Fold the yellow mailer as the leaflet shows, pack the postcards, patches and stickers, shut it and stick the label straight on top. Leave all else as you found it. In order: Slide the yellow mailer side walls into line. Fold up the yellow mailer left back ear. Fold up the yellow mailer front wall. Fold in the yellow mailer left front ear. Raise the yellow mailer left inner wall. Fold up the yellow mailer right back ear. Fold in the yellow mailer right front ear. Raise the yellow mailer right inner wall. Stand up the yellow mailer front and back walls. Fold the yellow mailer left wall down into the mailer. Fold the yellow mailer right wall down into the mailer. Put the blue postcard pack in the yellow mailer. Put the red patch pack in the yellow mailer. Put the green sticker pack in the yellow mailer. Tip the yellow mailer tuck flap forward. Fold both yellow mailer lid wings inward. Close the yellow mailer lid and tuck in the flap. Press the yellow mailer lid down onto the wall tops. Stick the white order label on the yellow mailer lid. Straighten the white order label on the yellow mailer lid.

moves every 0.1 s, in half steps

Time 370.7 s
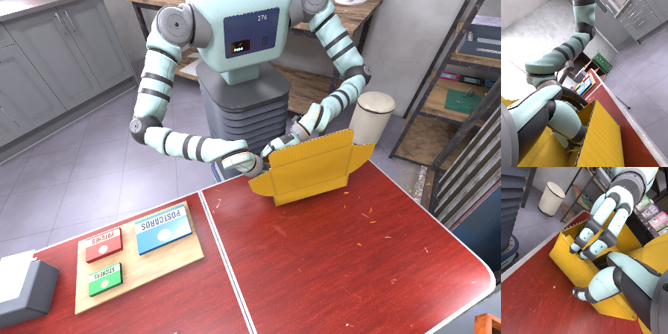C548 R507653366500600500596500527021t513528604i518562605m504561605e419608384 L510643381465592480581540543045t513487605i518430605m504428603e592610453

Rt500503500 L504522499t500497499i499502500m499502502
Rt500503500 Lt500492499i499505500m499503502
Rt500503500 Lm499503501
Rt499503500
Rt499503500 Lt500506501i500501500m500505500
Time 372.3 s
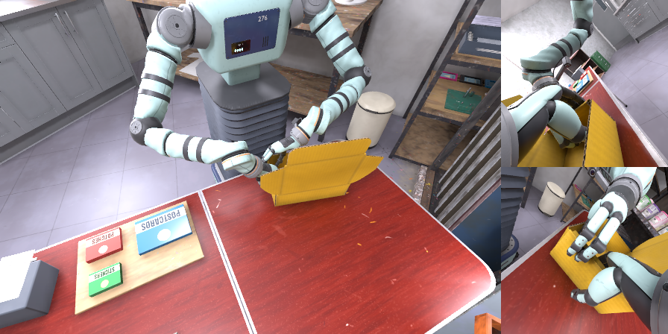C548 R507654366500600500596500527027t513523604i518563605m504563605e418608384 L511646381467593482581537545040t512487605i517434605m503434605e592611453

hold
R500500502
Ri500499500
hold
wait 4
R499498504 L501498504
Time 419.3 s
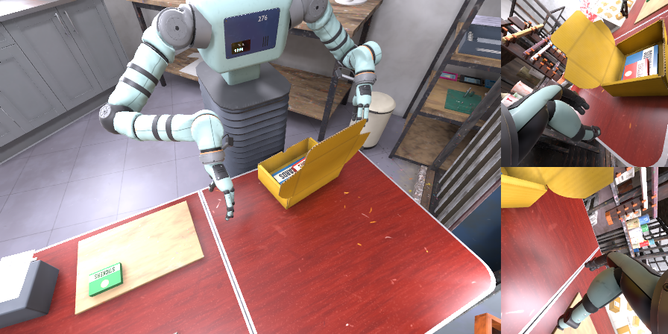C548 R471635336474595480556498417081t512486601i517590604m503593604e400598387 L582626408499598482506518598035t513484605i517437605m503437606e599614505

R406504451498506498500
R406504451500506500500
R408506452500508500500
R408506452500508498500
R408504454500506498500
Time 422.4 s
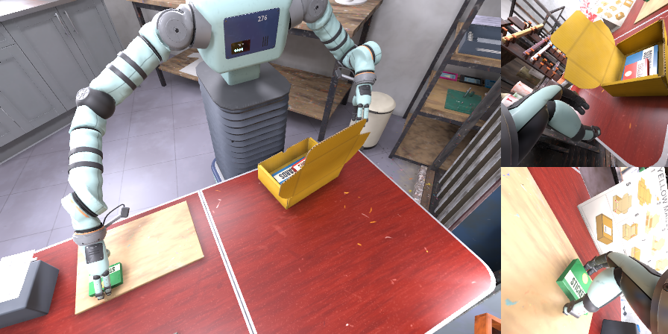C548 R401654296475596486541497409065t512501605i518579605m503579605e389588390 L582626408499598482506518598035t513484605i517437605m503437606e599614505

Rt500505500
Ri500494500m500495500
Rt500504500i500496500m500495500
Rt500504500i500496500m500495500
Rt500505500i500495500m500495500
Rt501500500i500495500m500498500
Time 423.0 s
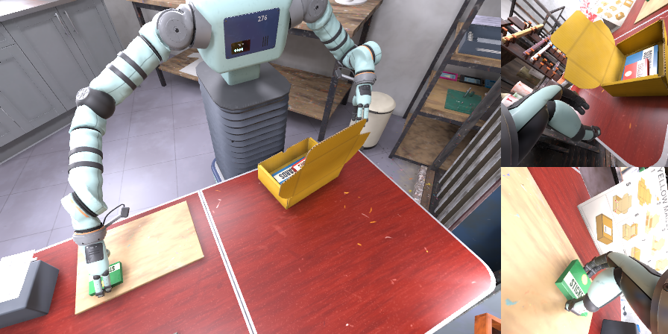C548 R401654296474596486541497409052t512506604i518571605m503571605e389588391 L582626408499598482506518598035t513484605i517437605m503437606e599614505

Rt501503500i500499500m500499500
Rt501510500i500496500m500498500
Rt501517498i500492499m500496499
Rt501518498i500490499m500495499
Rt501518498i500489499m500493499
Ri499488499m500492499
hold
Rm500493499
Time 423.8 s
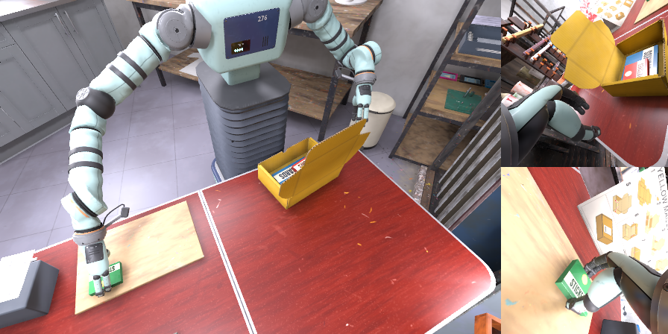C548 R401654296474596486541497409050t512508604i517570605m503571605e389588391 L582626408499598482506518598035t513484605i517437605m503437606e599614505

R502490502
R507456506
R512422511
R523416517
R530428521
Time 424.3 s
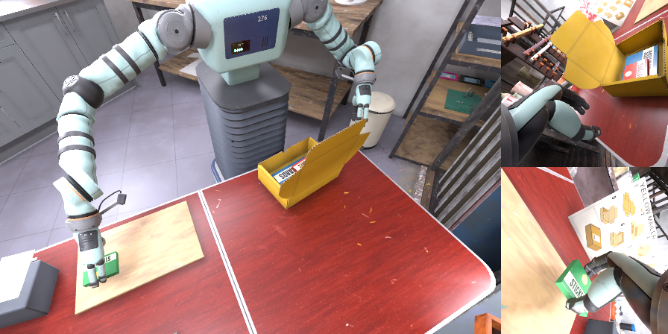C548 R404642297474595485541497409050t512508604i517570605m503571605e384581392 L582626408499598482506518598035t513484605i517437605m503437606e599614505

R519456514
R507484508
hold
hold
hold
hold
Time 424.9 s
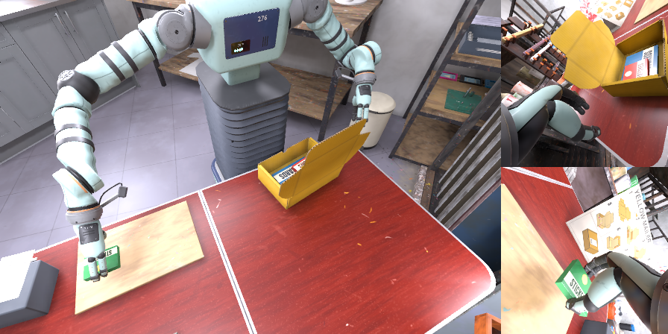C548 R406637299475596486541497409050t512508604i517570605m503571605e382577393 L582626408499598482506518598035t513484605i517437605m503437606e599614505

R540494523500498500500
R580494546500496500500
R595492553500494500500
R595492555500494500500
R595492555500494500500
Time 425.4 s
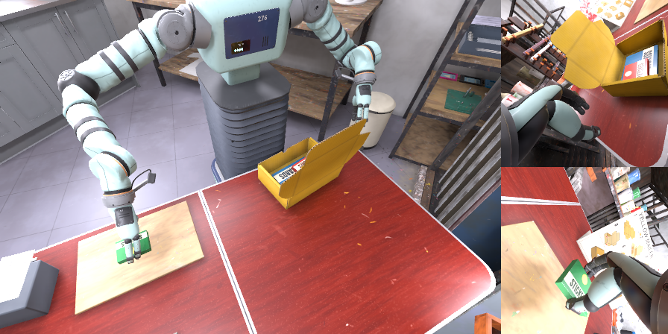C548 R425636310475595484544497410050t512508604i517570605m503571605e381578395 L582626408499598482506518598035t513484605i517437605m503437606e599614505

R595494553
R595494553502494498500
R593494553502494498500
R593494555500494500500
R593492553500494500500t500518498i500489499
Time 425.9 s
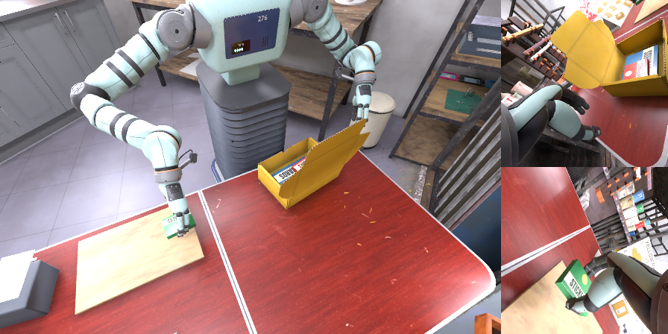C548 R450635325475595483549497413050t512508604i517570605m503571605e387586392 L582626408499598482506518598035t513484605i517437605m503437606e599614505

R593494553500494500500
R593494553500496500500e551538474
R593494553500494498500
R593494553
R593494553502496500500
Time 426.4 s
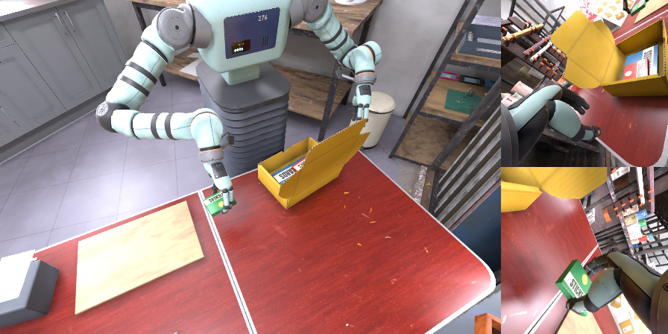C548 R476634340477596482553497415050t512508604i517570605m503571605e401598386 L582626408499598482506518598035t513484605i517437605m503437606e599614505

R593494555502494500500
R591496554
R591496554500496500500
R590498556
R588498558e595534504
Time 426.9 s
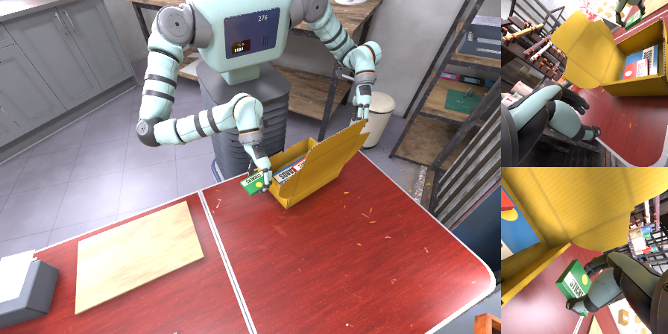C548 R501634355477596482556498417050t512508604i517570605m503571605e426610384 L583626408499598482506518598035t513484605i517437605m503437606e599614505

R587498560e596530510
R586502557e595526516
R575518549e576518518
R559536539e552510515
R532554523e519504506
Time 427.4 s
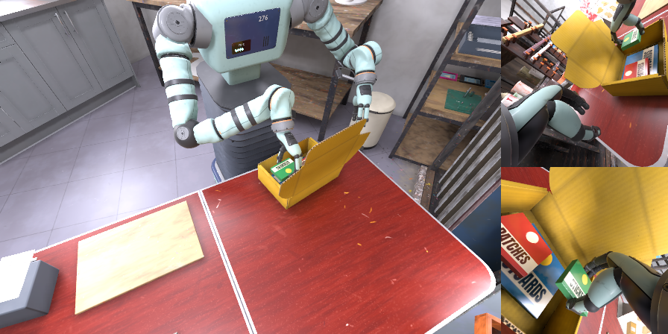C548 R523639369476595482556498417050t512508604i517570605m503571605e448616389 L583626408499598482506518598035t513484605i517437605m503437606e599614505

R509564508e494500499
R496558501e486498497
R494542499e488498497
R498520502e495498497
hold
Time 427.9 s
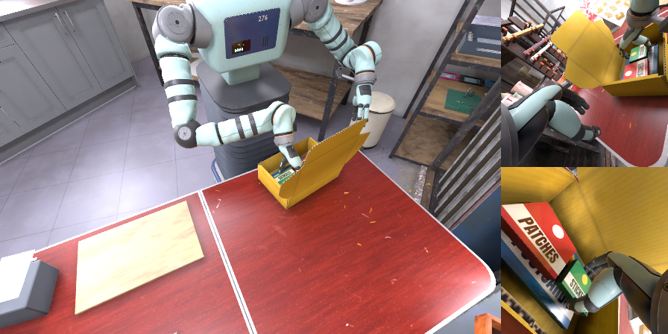C548 R524652370477596482556498417050t512508604i517570605m503571605e447616389 L583626408499598482506518598035t513484605i517437605m503437606e599614505

R498496500
hold
hold
hold
R496498501
hold
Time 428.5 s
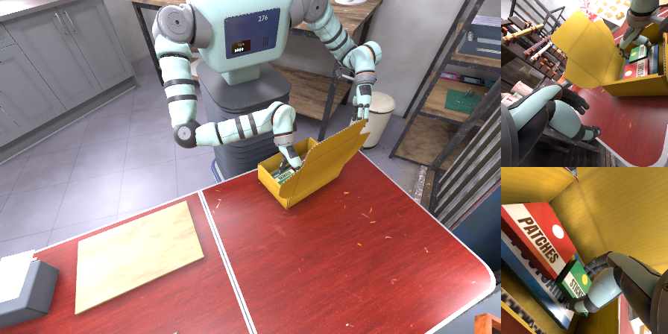C548 R524652370477596482556498417050t512508604i517570605m503571605e446616389 L583626408499598482506518598035t513484605i517437605m503437606e599614505

hold
hold
Rt500509500i500494500m500496500
Rt501500500i500499500m500499500
Rt500499500i500501500m500501500
Rt500499500i500502500m500502500
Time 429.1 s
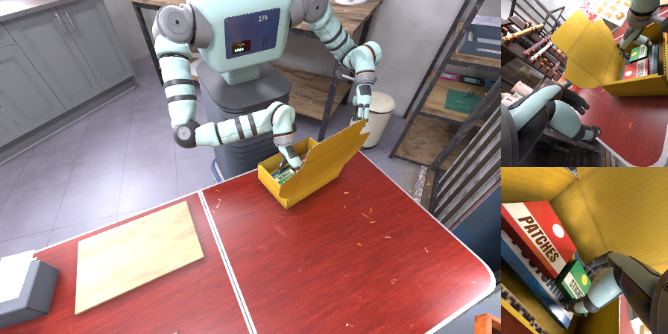C548 R524652370477596482556498417053t512505604i518571605m503572605e446616389 L583626408499598482506518598035t513484605i517437605m503437606e599614505

Rt500499500i500503500m500503500
Rt500498500i500503500m500503500
Rt500493500i500508500m500508500
Rt500491500i500509500m500509500
hold
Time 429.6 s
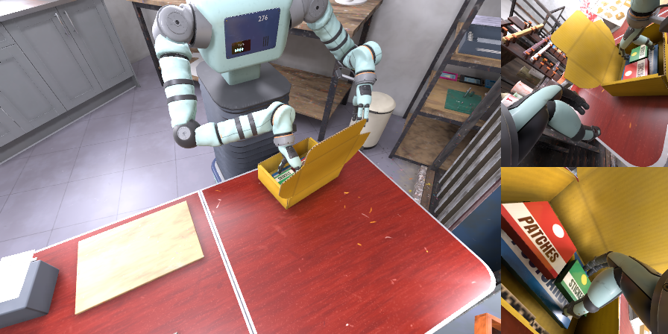C548 R524652370477596482556498417070t512498604i518581605m503581606e446616389 L583626408499598482506518598035t513484605i517437605m503437606e599614505

Rt501497500
hold
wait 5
R496474499
R496434499
R498408500500500498500
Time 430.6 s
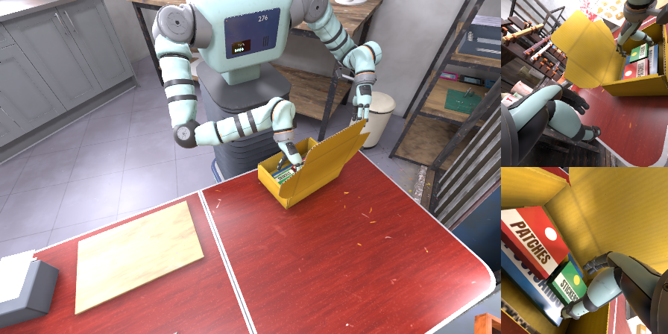C548 R523648370477596482556498417073t513496604i518582605m503582605e447616389 L583626408499598482506518598035t513484605i517437605m503437606e599614505

R500400498501500496500e523494497
R504400493502500492500e526490491
R505402485503500486500e527486489
R506402481504500482500e527484487
R507402479506498483500e530480486
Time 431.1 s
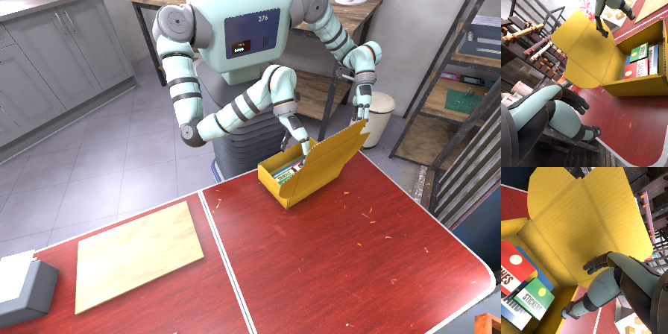C548 R525619367487598485556494417073t513496604i518582605m503582605e453614387 L583626408499598482506518598035t513484605i517437605m503437606e599614505

R506402481506498483500e534476485
R506400481504500482500e536470483
R506406481504500482500
R506414483503500484500e529462478
R503436488503500488500e514464474
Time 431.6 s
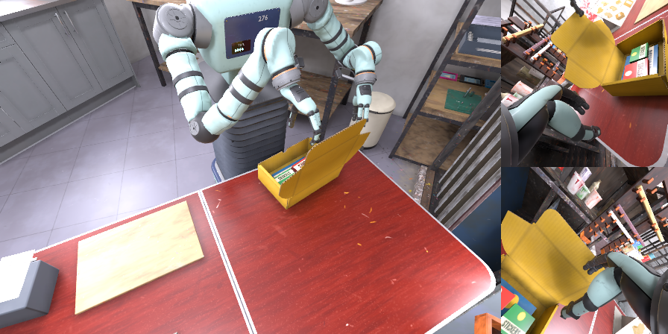C548 R528594361503599490555490417073t513496604i518582605m503582605e463606383 L583626408499598482506518598035t513484605i517437605m503437606e599614505

R499468496
hold
hold
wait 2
R497498503
hold
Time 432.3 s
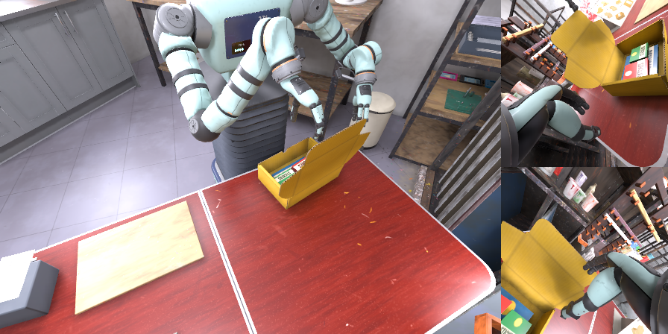C548 R529590361506599491555489417073t513496604i518582605m503582605e463603381 L583626408499598482506518598035t513484605i517437605m503437606e599614505

hold
hold
B497497504
B489488514
B479476526
B471467536
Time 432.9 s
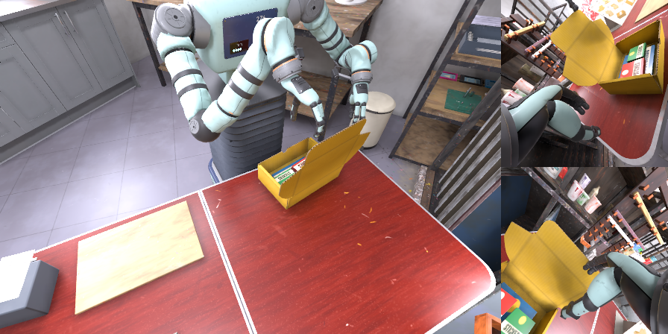C548 R529591364505599491559490420073t513496604i518582605m503582605e460604383 L580627414499598483502517598035t513484605i517437605m503437606e592614512

B468464540
B469466537
B476473530
B486485518
hold
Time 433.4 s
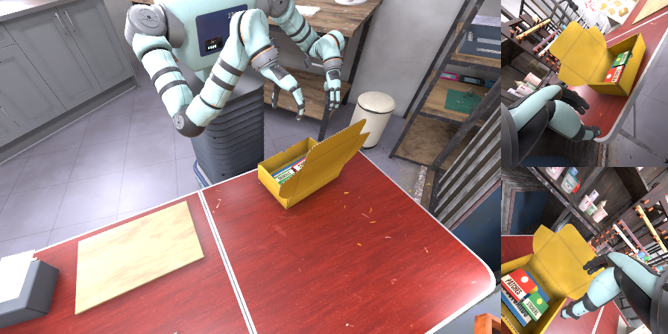C548 R519590376508599492567489427073t513496604i518582605m503582605e453603386 L565625431503598482491518598035t513484605i517437605m503437606e567614529

hold
hold
hold
hold
hold
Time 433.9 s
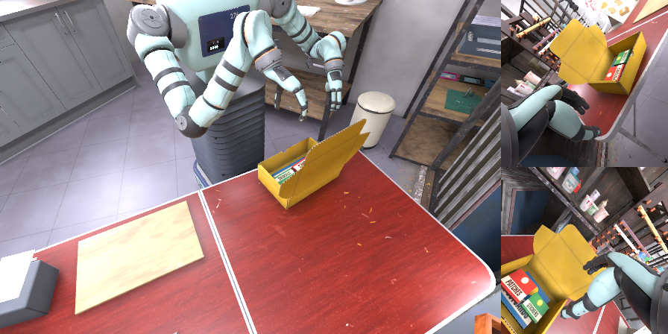C548 R521590376507599492568489427073t513496604i518582605m503582605e453604386 L567626432502598482490518598035t513484605i517437605m503437606e567614530

hold
hold
hold
hold
L496496501
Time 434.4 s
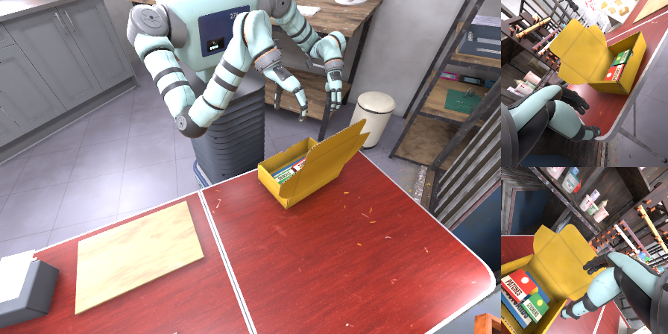C548 R521590376507599492568489427073t513496604i518582605m503582605e453604386 L567626431502598482490518598035t513484605i517437605m503437606e567614530

L492496498498504500500
L485494495496512501500
L475492493494522501500
L465488491491528502500e509494496
L456482486487534503500e511492496
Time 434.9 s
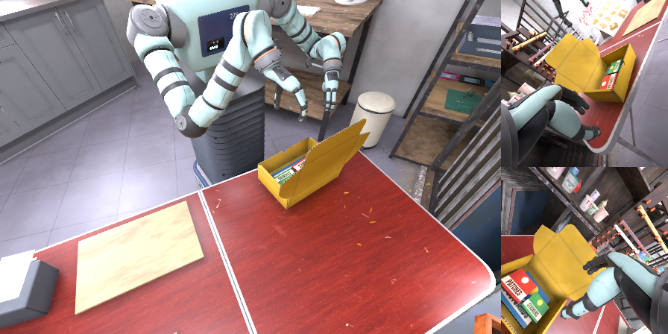C548 R521590376507599492568489427073t513496604i518582605m503582605e453604386 L561625429498598478505522597035t513484605i517437605m503437606e568614529

L448476485481540504500e507494495
L442468484474544507500e507496495
L440460483467544509500e508496493
L442450484461542512500e509494494
L448440483456536515500e509492494
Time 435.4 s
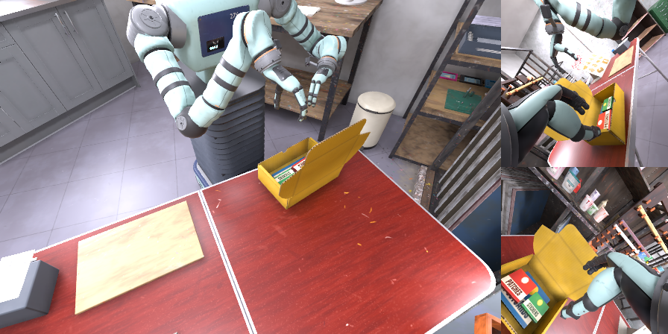C548 R521590376507599492568489427073t513496604i518582605m503582605e453604386 L548617424483590460536544582035t513484605i517437605m503437606e570612528

L457430483451528518500e508494493
L467422481447520519500e508494491
L482418478448508522500e510492492
L503420474452496524500e510492492
L525428471458484526500e508494491
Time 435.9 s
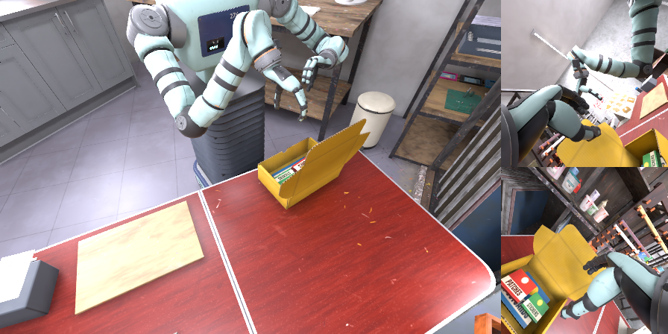C548 R521590376507599492568489427073t513496604i518582605m503582605e453604386 L540594417461556426536583543035t513484605i517436605m503437606e574609527

L542442466466472525500e506496491
L557460465477464522500e506496491
L565482465492458519500e506496491
L571502466505456515500
L570524470514458511500e506494491
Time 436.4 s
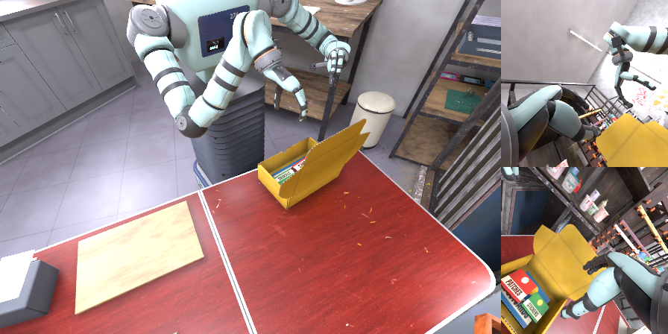C548 R521590376507599492568489427073t513496604i518582605m503582605e453604386 L557586407481538409508593537035t513484605i517437605m503437606e577606526

L563544475525462507500e506496493
L553560483534466503500e508492493
L541566492539474498500e508492493
L531568500544482497500e508492493
L519568508544490497500e508490493
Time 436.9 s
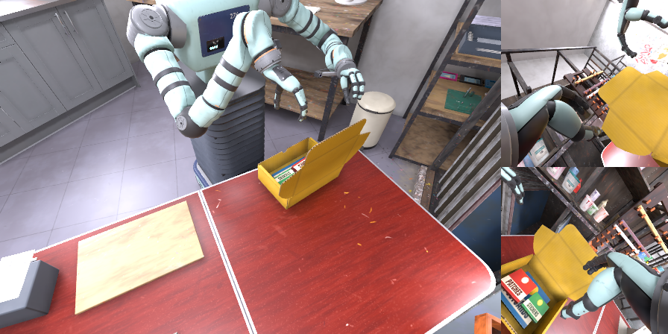C548 R521590376507599492568489427073t513496604i518582605m503582605e453604386 L571601404502560420492580560035t513484605i517436605m503437606e578604524

L510562512540496496500e507490495
L501554515535500497500e508492493
L497544516529502498500e508494493
L495532515525504497500e505494495
L494522511519504498500e505494495
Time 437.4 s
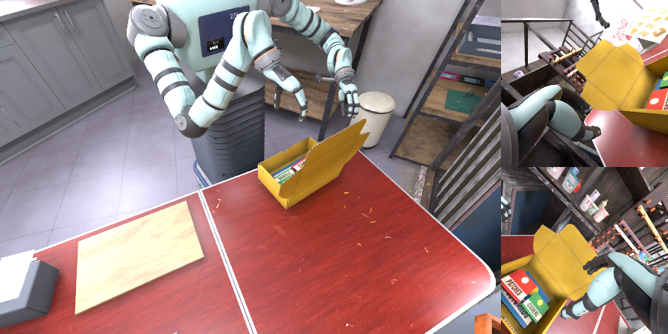C548 R521590376507599492568489427073t513496604i518582605m503582605e453604386 L573619408504584446493554584035t513484605i517437605m503437606e579603524

L494512507510502500500e503496495
L497502503504502501500e503498497
hold
hold
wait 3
L496496501
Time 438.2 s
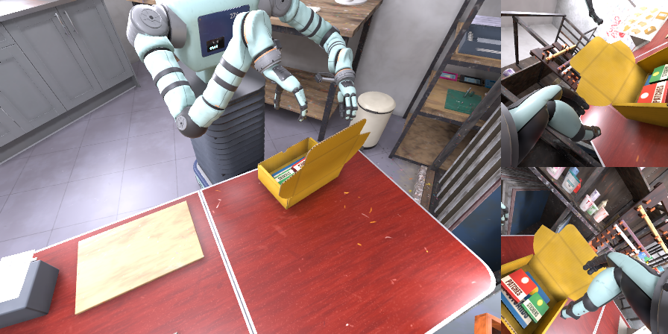C548 R521590376507599492568489427073t513496604i518582605m503582605e453604386 L573621409503587450494550586035t513484605i517437605m503437606e580602524

hold
hold
R507490485500504500500t500501500i500499500m500499500 L486506491509490508500
R517482469500506500500t500507500i500493500m500494500 L476514480517480516500
R521480461498508500500t500511500i500489500m500488500 L471516475521476519500
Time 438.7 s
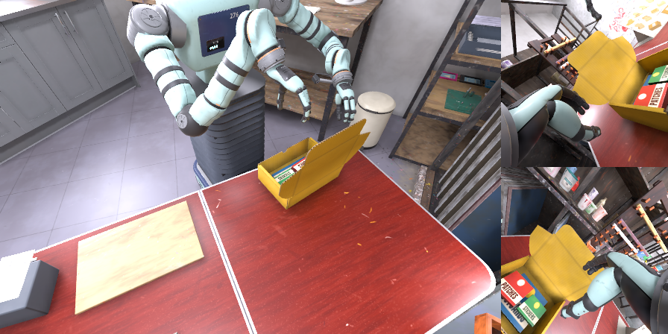C548 R523589373507599492566490426070t513498605i518580605m503581605e454601385 L570623407501590455485544588035t513484605i517436605m503437606e578606519

R521480461498508498500t500504501i500498501m500499500 L471516475521474519500
R520478463498508498500t499500500i500499500m500499500 L472516478521474519500
R520478465498508498500t500503500i500497500m500496500 L472516480519476518500
R522480466498508498500t500501499i500499499m500495499 L472516480519478518500
R522480464498508498500t500502500i500497500m500495500 L474518478521476519500
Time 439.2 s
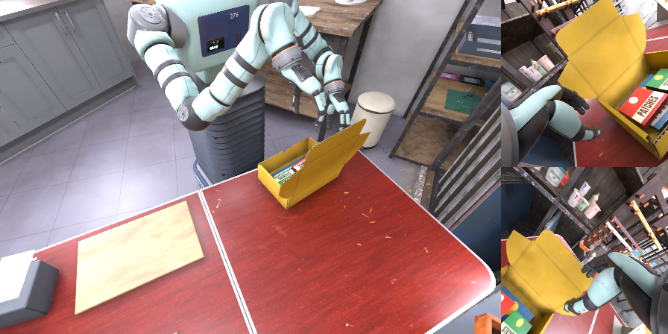C548 R530584363507599491560489421055t513505605i518573606m503573605e458593382 L563629401491596472457522588035t513484605i517437605m503437606e572615504

R521480461498508498500i500501500m500499500 L474518478521476519500
R521482461498506500500t500507500i500495500m500498500 L472518478521476517500
R520488463498506500500t500501500i500499500m500499500 L474522480519478516500
R520496465t500502500i500499500m500498500 L477526483515480516500
R518502471498502498500i500500499m501500500 L486530491510488508500
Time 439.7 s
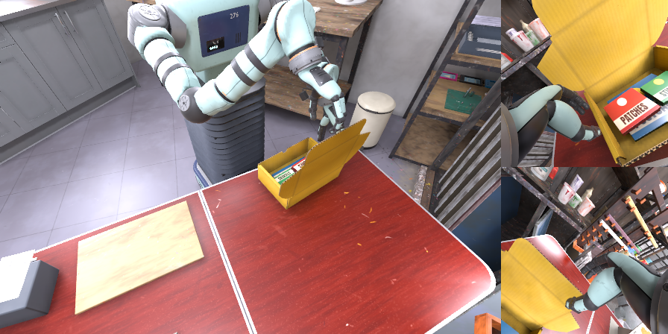C548 R537582352506599490555488418050t513508605i518571606m503570605e461584379 L556636395479597486437498578035t513484605i517437605m503437606e564619489

R513506476i500499500m500501500 L495530497503496503500
R507502487m500501500 L500516502
R501500496 L499512504
Li500500501
Lt499501500
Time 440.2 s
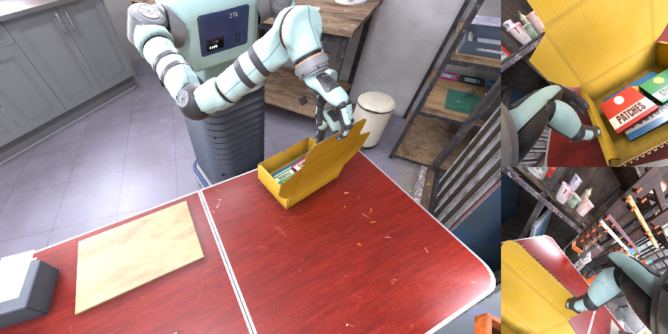C548 R539583349507599489555487417050t513508605i518570606m503571605e462583379 L556639395477596486436496577034t513484605i518436605m503437606e563619489

hold
Li500500501
hold
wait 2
R502498500 Lt498501499
hold
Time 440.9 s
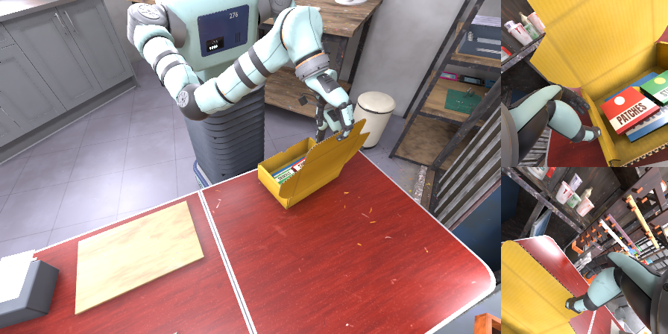C548 R540583349507599489555487417050t513508605i518570606m503571605e462583379 L556639395478596485436497577035t513485604i518438605m503437606e563619489

Li499499500
R498496500 Lt500499500
Li499498501
R500506500t500503500i500496500m500495500 Lt501499501i499498501
R500522500
R500528500t500504500i500496500m500495500
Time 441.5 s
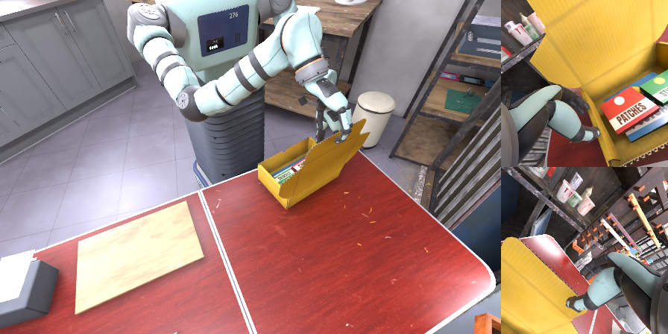C548 R540586349507599489555487417044t513510605i518567606m503567605e461584379 L556639395478596485436497577034t512484605i518437605m503437606e563619489

R500526500t500504500i500495500m500495500
R500524502497500497500t500504500i500495500m500495500
R497520503495500497500t500504500i500494500m500495500
R498516502497500497500t500504500i500494500m500495500
R497516503497500497500t500505500i500494500m500495500 Lt501501500
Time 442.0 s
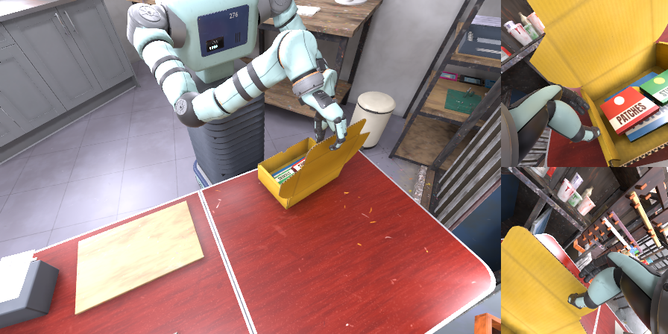C548 R540592349509599487555484418032t513515605i517560606m503560605e458589379 L556639395478596486436497577034t512484605i518437605m503437606e563619489

R497516503495500497500t500505500i500494500m500495500 Li499498501
R497516503495500497500t500506500i500494500m500495500
R497512503495500497500t500506500i500494500m500495500
R498506502493500494500t500506500i500494500m500495500
R500500502491500494500t500506500i500493500m500495500 Li500497500
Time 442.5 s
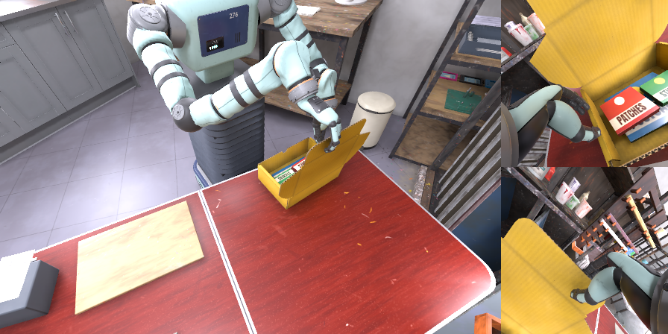C548 R539596350513597480554476419014t513524605i517550606m503552605e455593380 L556639395478596485436497577035t513485605i517438606m503437606e563619489

R500498502491500494500t500506500i500493500m500495500
R498498502491500494500t500506500i500493500m500495500
R498500502491500494500t500506499i500494499m500495500
R498498502491500494500t499507499i500497499m500495500
R498498502489500494500t500503499i500497499m500499500
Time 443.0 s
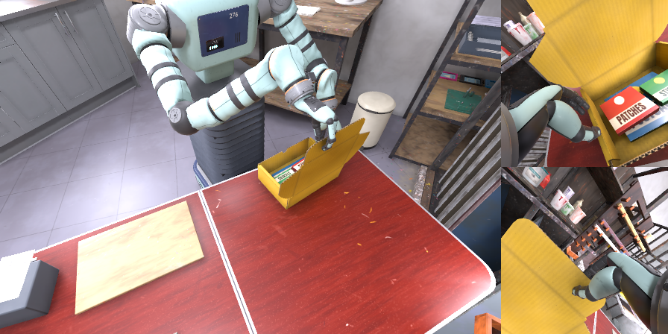C548 R539595350519594472552466422003t513529605i518544606m503545606e452595380 L556639395478596486436497577035t513485604i518437605m503437606e563619489

R497500503485500493500t501514495i499491496m500498498 Lt499500500
R494502507478500487500t502524490i498484493m500495496e472512496 Li499497501
R492502509471500482500t504530485i498480490m501492495e464516496
R492502510469500481500e465520499
R494502509471500482500m500494497
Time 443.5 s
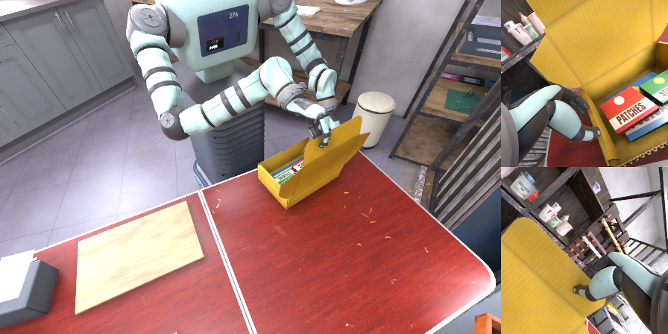C548 R538596352531582452545442432000t513531604i518542605m505543603e445600379 L556639395478596485436497577035t513484604i518437605m503437606e563619489

R494502509469500481500
R494504509467500481500
R492506510467500481500
R491506512469498481500 Li500497501
R491508512470498479500e476514505
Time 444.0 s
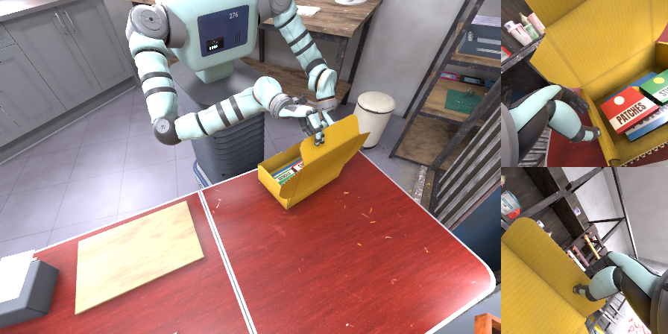C548 R536597354545559433533419451000t513531604i518542605m503543604e437605381 L556639395478596485436497577035t513484604i518437605m503437606e563619489

R489512512468500479500e480514506
R489514512467500481500e484516509
R491518512469500481500e489516512
R491524512469500481500e493516515
R492528510469500481500e499518516
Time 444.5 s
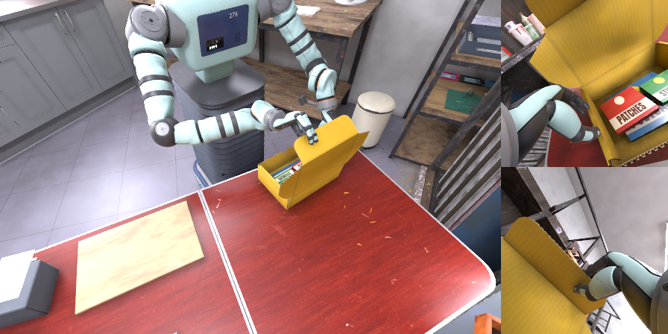C548 R533600358553529420516404476000t513533604i518542605m503544604e433610383 L556639395478596485436497577035t512484604i518437606m503437606e563619489

R494536507469500481500e504520519
R497542503473500484500t503526487i498480490m502492496e510520521
R500548498478500487500i498479489e516518520
R501540496488500491500
hold
